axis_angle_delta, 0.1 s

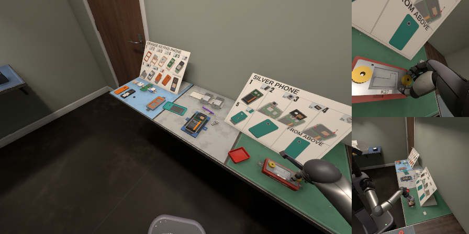R 370 -451 43, -1 2 -100, 44 -90 -2, 32, tips 13 17 104, 17 62 105, 4 62 105, -11 62 103. Base. Camera 128 10 587, 67 11 -73, 15 -99 0

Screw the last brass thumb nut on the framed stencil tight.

position: -0.1 -0.2 0.2; rotation: -0.02 -0.02 1.00 37.7; gripper: 3.2; thumb: 0.0 0.0 0.0; index: 0.0 -0.1 0.0; middle: 0.0 0.0 0.0; ring: 0.0 -0.1 0.0
base: 0.0 0.0 0.0
